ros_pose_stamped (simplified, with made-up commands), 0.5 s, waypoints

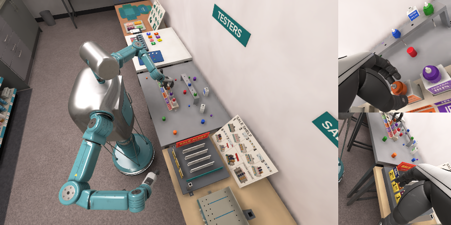R 280 -484 188, 0 0 -100, 51 86 0, 96, tips 15 -12 123, 21 106 124, 4 106 125. L 442 301 95, 0 -1 -100, -87 -50 1, 34, tips 15 -22 124, 24 -71 125, 6 -71 125. Base. Camera 380 -660 1114, 3 56 -83, 100 -9 -2
right_pose: {position: {x: 0.2798, y: -0.4840, z: 0.1880}, orientation: {x: 0.262, y: 0.965, z: -0.001, w: 0.000}}
right_gripper: {position: 0.0960}
right_thumb: {thumb_x: 0.0150, thumb_y: -0.0120, thumb_z: 0.1231}
right_index: {index_x: 0.0212, index_y: 0.1056, index_z: 0.1242}
right_middle: {middle_x: 0.0040, middle_y: 0.1063, middle_z: 0.1253}
left_pose: {position: {x: 0.4425, y: 0.3005, z: 0.0955}, orientation: {x: 0.865, y: -0.502, z: 0.000, w: 0.003}}
left_gripper: {position: 0.0342}
left_thumb: {thumb_x: 0.0151, thumb_y: -0.0222, thumb_z: 0.1240}
left_index: {index_x: 0.0243, index_y: -0.0714, index_z: 0.1250}
left_middle: {middle_x: 0.0059, middle_y: -0.0713, middle_z: 0.1248}
base: {forward: 0.0000, left: 0.0000, turn_left: 0.000}

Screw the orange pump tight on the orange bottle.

right_pose: {position: {x: 0.2799, y: -0.4840, z: 0.1880}, orientation: {x: 0.262, y: 0.965, z: 0.000, w: 0.000}}
left_pose: {position: {x: 0.4422, y: 0.3008, z: 0.0958}, orientation: {x: 0.941, y: -0.339, z: -0.002, w: 0.000}}
left_gripper: {position: 0.0347}
left_thumb: {thumb_x: 0.0152, thumb_y: -0.0222, thumb_z: 0.1240}
left_middle: {middle_x: 0.0059, middle_y: -0.0714, middle_z: 0.1248}
